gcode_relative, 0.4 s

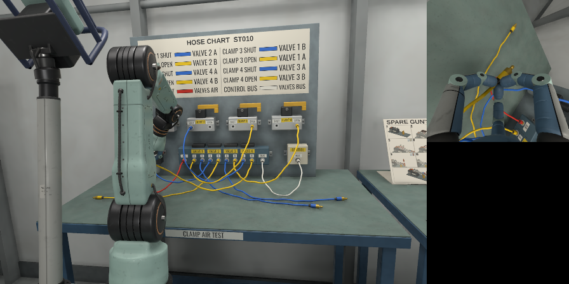R 378 147 166, 18 52 -83, 93 19 31, 6, tips 0 -10 133, 11 7 129, -8 6 133. Base. Camera -699 -310 463, 97 16 -19, 15 -99 -4

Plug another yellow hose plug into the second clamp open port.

G91 G1 X21.7 Y-28.5 Z51.7 A2.1 B-1.1 C-16.1 S0.0
